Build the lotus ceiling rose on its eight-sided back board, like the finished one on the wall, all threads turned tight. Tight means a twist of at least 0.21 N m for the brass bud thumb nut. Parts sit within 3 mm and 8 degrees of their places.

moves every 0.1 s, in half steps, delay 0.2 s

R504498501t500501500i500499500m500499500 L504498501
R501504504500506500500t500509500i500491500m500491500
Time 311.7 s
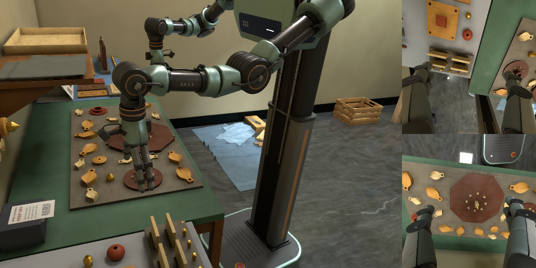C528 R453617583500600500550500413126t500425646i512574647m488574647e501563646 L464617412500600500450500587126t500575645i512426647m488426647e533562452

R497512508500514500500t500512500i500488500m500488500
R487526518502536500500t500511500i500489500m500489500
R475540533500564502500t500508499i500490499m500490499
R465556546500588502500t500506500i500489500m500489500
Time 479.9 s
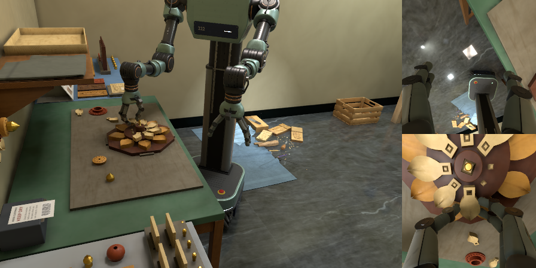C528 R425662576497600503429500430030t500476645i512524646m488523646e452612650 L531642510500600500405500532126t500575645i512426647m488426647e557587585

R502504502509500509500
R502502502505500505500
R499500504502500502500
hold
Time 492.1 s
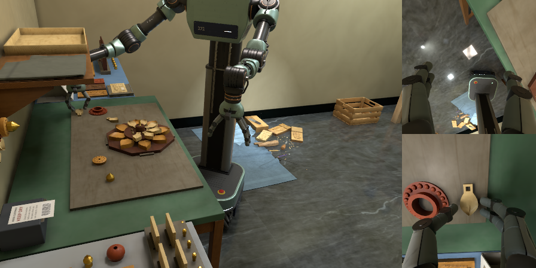C528 R346671622500600500406500465040t500471646i512528647m488528646e404593674 L531642510500600500405500532126t500575645i512426647m488426647e557587585

Rt500498500i500502500m500502500
R504502503500500498500
R504506503
R506510503
R504514501
R504514503
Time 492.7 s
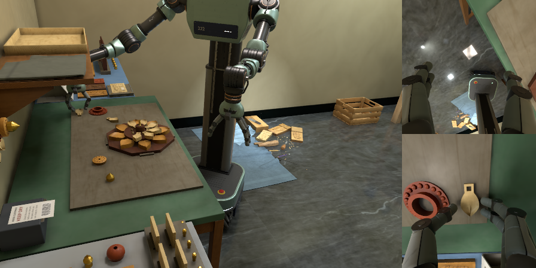C528 R346672622501600500406501466043t500469646i512530647m488530647e405593673 L531642510500600500405500532126t500575645i512426647m488426647e557587585

R504508501
hold
hold
R502496502
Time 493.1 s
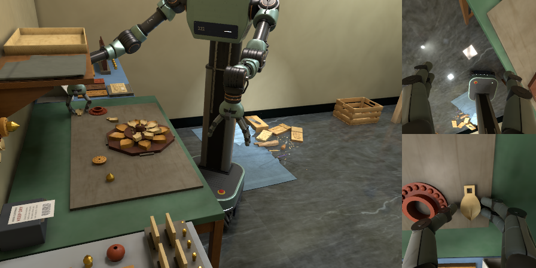C528 R346675622501600500406501466044t500469646i512530647m488530647e405594671 L531642510500600500405500532126t500575645i512426647m488426647e557587585

hold
Rt500505500i500495500m500496500
R502496502500500502500t500512500i500488500m500488500
hold
Rt500505499i500496499m500496500
Rt500510496i500493497m500495498
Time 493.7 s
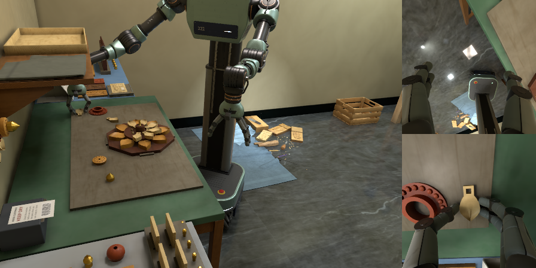C528 R346675622500600500406500465035t500474646i512526647m488526647e405594671 L531642510500600500405500532126t500575645i512426647m488426647e557587585

R504494501t500516493i500489495m500490496
R504488501i500488496m500489496
R504478501t500516494i500486496m500487496
R510472497500496500500
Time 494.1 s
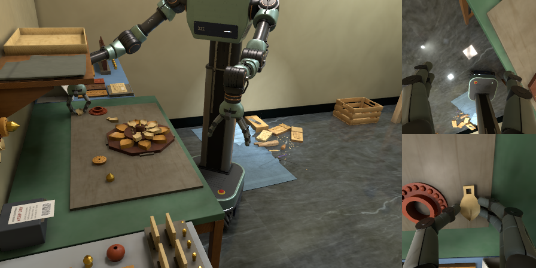C528 R346675622500600500406500465030t500477645i512524647m488524647e405594672 L531642510500600500405500532126t500575645i512426647m488426647e557587585

R531472480500486500500
R554476461500476500500
R579482438500464500500
R599486425500456500500
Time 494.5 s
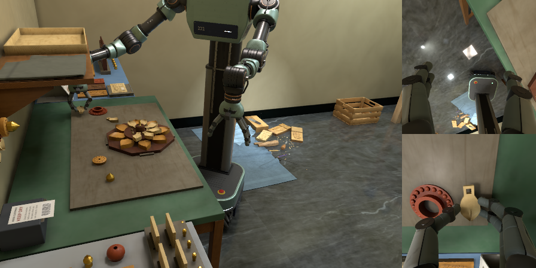C528 R350670619500600500409500459030t500477645i512524647m488524647e405595675 L531642510500600500405500532126t500575645i512426647m488426647e557587585

R609488416500450500500
R608486418500450500500
R609482416500450500500
R606478418500450500500
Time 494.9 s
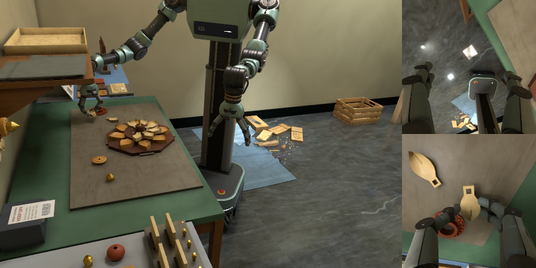C528 R371667603499600500428500431030t500477645i512524647m488524647e413602671 L531642510500600500405500532126t500575645i512426647m488426647e557587585

R609476416500450498500
R607472416500450498500
R606474418500452500500
R606478418500452500500
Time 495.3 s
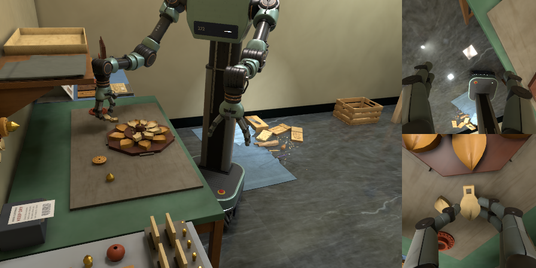C528 R394663585500600500458500409030t500477645i512524647m488524647e427607659 L531642510500600500405500532126t500575645i512426647m488426647e557587585

R595486428500456500500
R573494444500466500500
R547504466498478500500
R520510487498490500500
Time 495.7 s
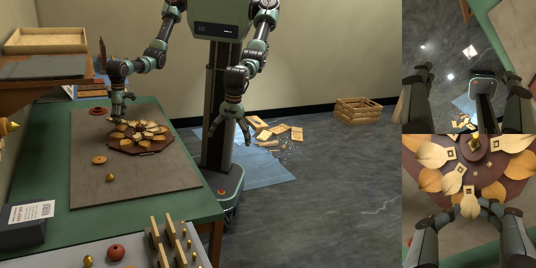C528 R416659568500600500491500400030t500477645i512524647m488524647e442606644 L531642510500600500405500532126t500575645i512426647m488426647e557587585

R504512501
R500508502
R500504502
hold
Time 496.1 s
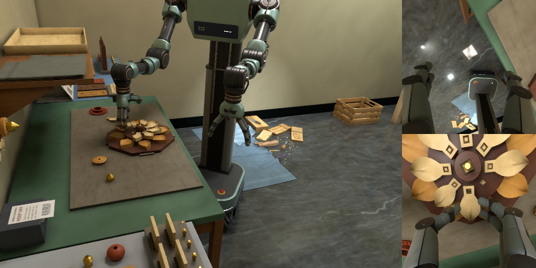C528 R420662564500600500498500400030t500477645i512524647m488524647e446605640 L531642510500600500405500532126t500575645i512426647m488426647e557587586

hold
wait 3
R499500504
hold
R499498504
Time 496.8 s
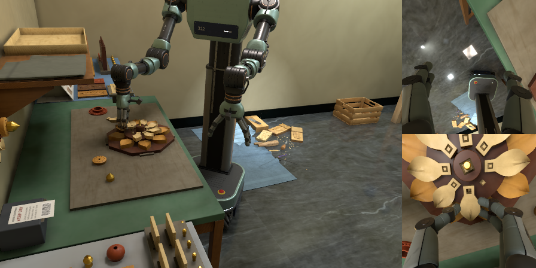C528 R420662564500600500498500400030t500477645i512524647m488524647e446605640 L531642510500600500405500532126t500575645i512426647m488426647e557587585

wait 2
R500498502
hold
R500500502502502500500
R500502502
R500506502500502500500
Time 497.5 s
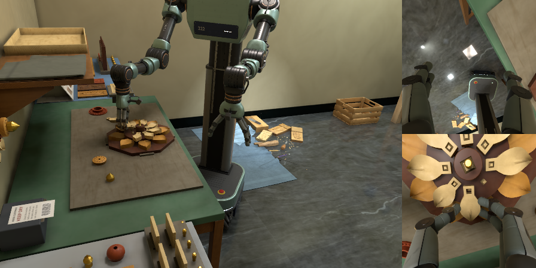C528 R419662565500600500498500400030t500477645i512524647m488524647e446605640 L531642510500600500405500532126t500575645i512426647m488426647e557587585

R500506500
R502506502
R502506502
R502510502
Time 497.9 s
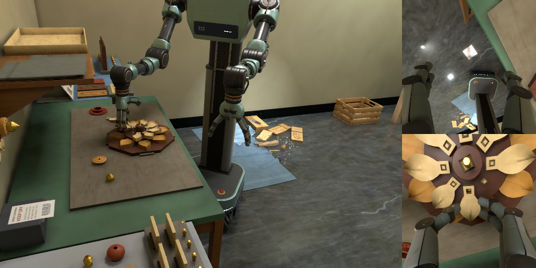C528 R419664565500600501496501400030t500477645i512524647m488524647e446605640 L531642510500600500405500532126t500575645i512426647m488426647e557587585

R500508502t500515495
hold
hold
Rt500508498i500493498m500493498
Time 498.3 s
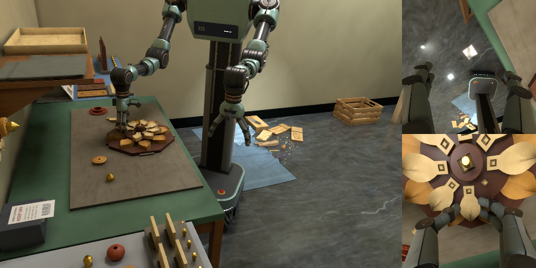C528 R419666564500600500496500400030t500477645i512524646m488524646e446605640 L531642510500600500405500532126t500575645i512426647m488426647e557587585

Rt500500499i500499500m500499500
R500500500t500499500i500502500m500502500
R500498500t500498500i500503500m500503500
R500492502t500497500i500504500m500504500
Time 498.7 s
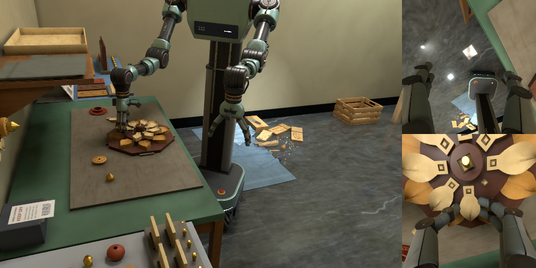C528 R419666564500600500496500400031t500476645i512524647m488524646e446605640 L531642510500600500405500532126t500575645i512426647m488426647e557587585

R500484502i500504500
R502474502i500502500
R501464506500494502500t500499500
R494468515500474502500t500499500
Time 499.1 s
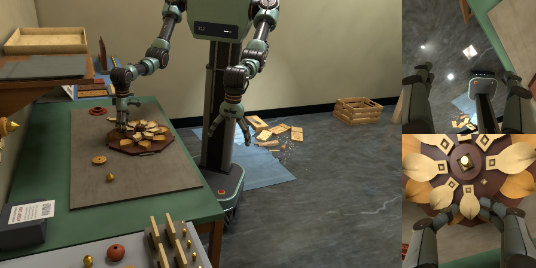C528 R419665564500600500496500400037t500473645i512527646m488527647e446605640 L531642510500600500405500532126t500575645i512426647m488426647e557587585

R486476528500452500500
R478488543500426498500
R470496552500404500500
R468504558500394500500
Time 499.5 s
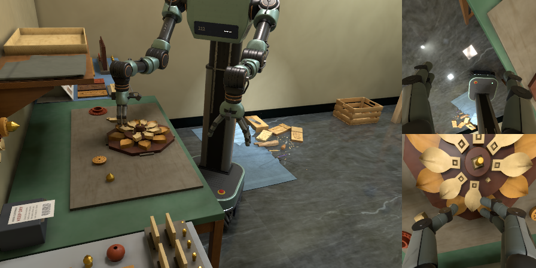C528 R418659567499600500515500401040t500471645i512528646m488528647e445606642 L531642510500600500405500532126t500575645i512426647m488426647e557587585

R467510562502390500500
R467514560502392500500
R470518558500394500500
R468520558500390500500
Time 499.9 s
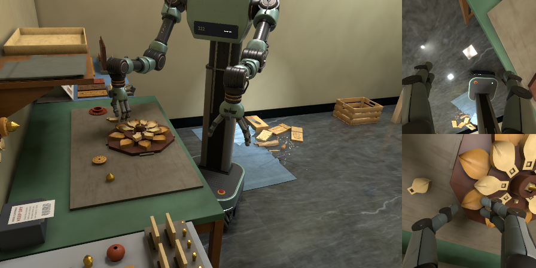C528 R411659579499600500579500439040t500471645i512528646m488528647e440611653 L531642510500600500405500532126t500575645i512426647m488426647e557587585

R467520560502390500500
R470516558502392500500
R470516556500396500500
R473514551500406500500
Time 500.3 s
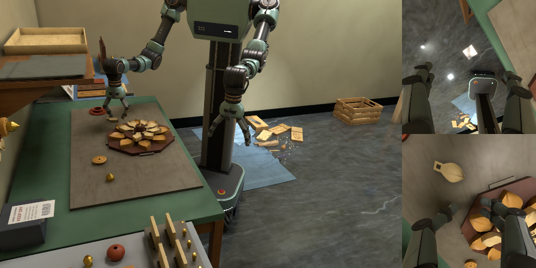C528 R403664592500600500599500515040t500471645i512528646m488528647e433613666 L531642510500600500405500532126t500575645i512426647m488426647e557587585

R480512540500426500500
R488512527500452500500
R494510511500478500500
R499506504
